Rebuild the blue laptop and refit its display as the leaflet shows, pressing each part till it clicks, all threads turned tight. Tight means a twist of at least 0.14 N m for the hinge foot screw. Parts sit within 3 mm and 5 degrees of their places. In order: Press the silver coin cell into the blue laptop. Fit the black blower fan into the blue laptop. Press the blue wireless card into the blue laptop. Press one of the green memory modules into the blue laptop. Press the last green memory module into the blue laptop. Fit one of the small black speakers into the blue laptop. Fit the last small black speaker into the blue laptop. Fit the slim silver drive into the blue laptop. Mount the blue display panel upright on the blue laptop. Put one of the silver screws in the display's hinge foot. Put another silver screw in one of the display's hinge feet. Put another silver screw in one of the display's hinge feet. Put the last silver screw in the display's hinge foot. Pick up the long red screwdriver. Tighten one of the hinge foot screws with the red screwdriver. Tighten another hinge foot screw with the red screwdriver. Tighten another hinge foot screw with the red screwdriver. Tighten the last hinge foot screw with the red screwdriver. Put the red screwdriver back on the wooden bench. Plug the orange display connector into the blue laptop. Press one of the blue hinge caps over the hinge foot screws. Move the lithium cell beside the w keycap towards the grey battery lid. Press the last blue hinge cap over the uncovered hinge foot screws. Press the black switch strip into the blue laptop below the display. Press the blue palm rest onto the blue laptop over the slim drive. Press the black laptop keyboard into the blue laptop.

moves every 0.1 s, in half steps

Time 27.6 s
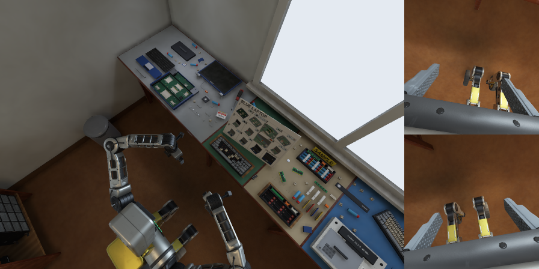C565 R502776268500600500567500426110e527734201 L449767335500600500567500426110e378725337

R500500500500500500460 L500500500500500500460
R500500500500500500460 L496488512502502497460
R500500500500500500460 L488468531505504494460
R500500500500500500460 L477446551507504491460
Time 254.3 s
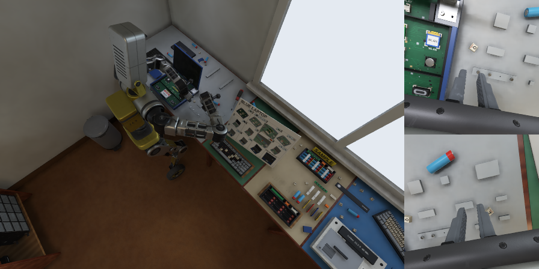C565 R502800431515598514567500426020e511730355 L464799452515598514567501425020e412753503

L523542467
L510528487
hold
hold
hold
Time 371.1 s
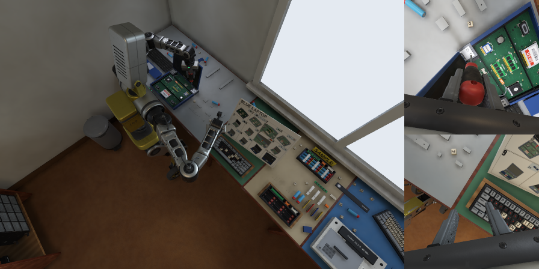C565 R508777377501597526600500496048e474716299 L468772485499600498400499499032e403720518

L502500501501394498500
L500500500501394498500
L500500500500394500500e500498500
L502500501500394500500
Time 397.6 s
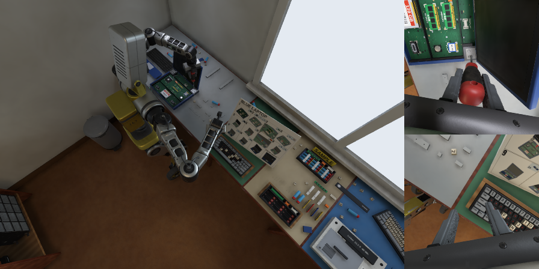C565 R508777377501597526600500496048e475715299 L471770485499600502589500545032e407711516

L500498497501458498500
L500498500500476500500
hold
hold
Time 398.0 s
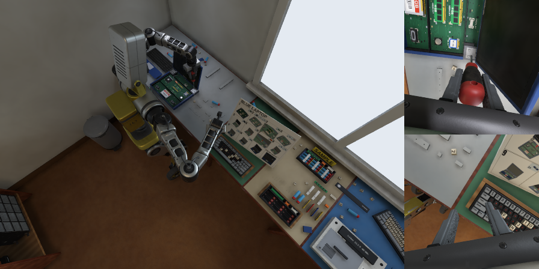C565 R508777377501597526600500496048e475715299 L471770485499600502581500559032e407711516

L501500498500500500500
hold
L498500499500498500500
L498502496500492500500
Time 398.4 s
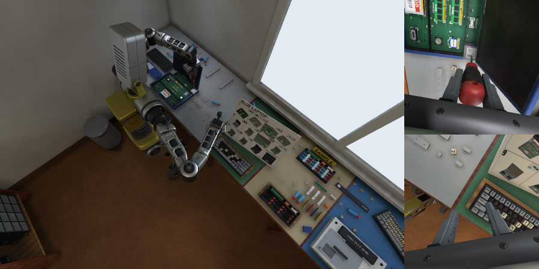C565 R508777377501597526600500496048e475715299 L471770485499600502580500560032e407711515

L499502494498486499500
L499504492498482499500
L497504490498480499500
L499504492500482500500
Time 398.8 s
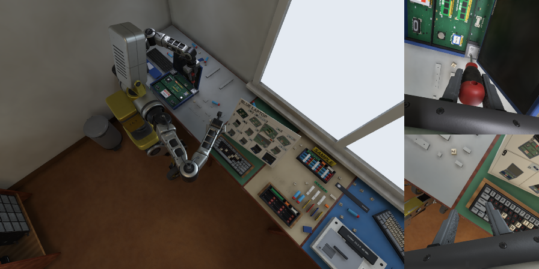C565 R508777377501597526600500496048e475715299 L471771483499600501573500569032e407712516

L501502493500486500500
hold
L500502500
L500506500
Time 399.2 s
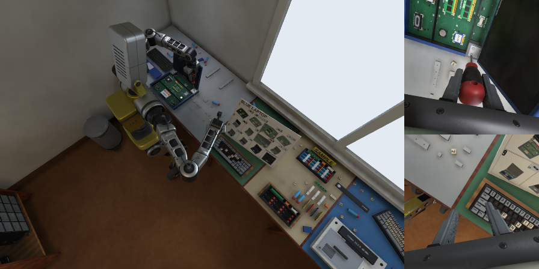C565 R508777377501597526600500496048e475715299 L471772482499600501568500573032e407712515

L500510500
L500512500e500500500
L500512500500508500500e500500500
L500508500500546500500e500502500
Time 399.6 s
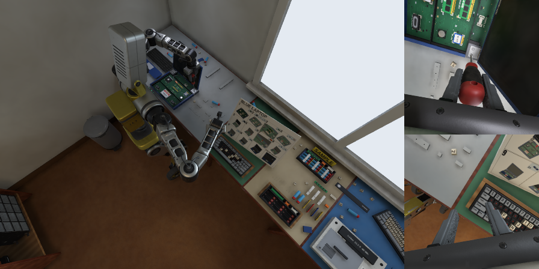C565 R508777377501597526600500496048e475715299 L471774482499600501573500569032e408712515

L500506500500588500500e499506502
L502506501500608500500
L502506501498614499500
L502506501498614499500e495506503
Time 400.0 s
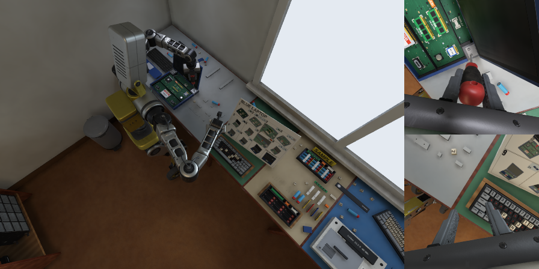C565 R508777377501597526600500496048e475715299 L471774482500600501600500498032e407713516

L501506498500614500500
L501506498500614500500
L501506498500616500500e499506502
L501506498498616499500
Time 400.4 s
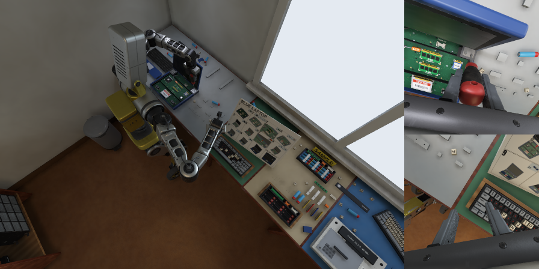C565 R508777377501597526600500496048e475715299 L471774482501600501573500432032e407714516

L501506498498614499500
L501506498500614500500e500504500
L500506497500614500500
L500506497500616500500
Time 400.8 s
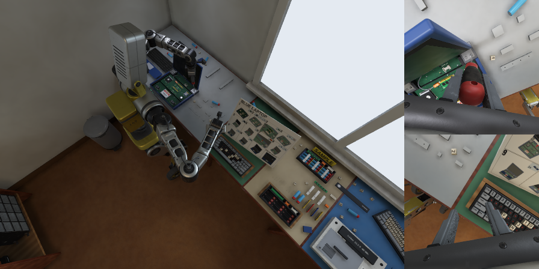C565 R508777377501597526600500496048e475715299 L471774482501600500489500401032e407715516

L498506499497616500500
L498506499497614500500e499506502
L498506499500614500500
L498506499500614500500
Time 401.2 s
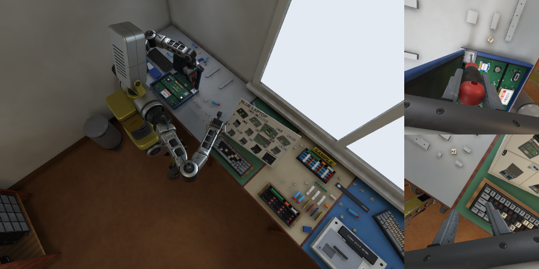C565 R508777377501597526600500496048e475714299 L471774482501600499419500441032e407716516

L498506499499614502500e500506500
L498506499499614502500
L497506500500616500500
L497506500500616500500e500502500
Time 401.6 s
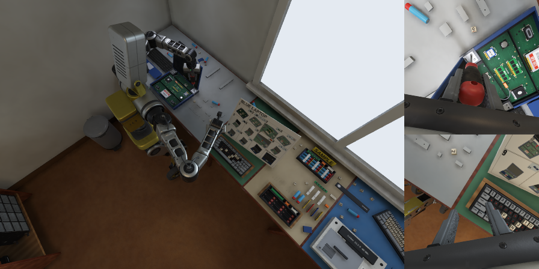C565 R508777377501597526600500496048e475715299 L471774482500600499402500521032e407717516

L499506502500614500500
L499506502500614500500
L499506502500614500500
L499506502500614500500e500502500
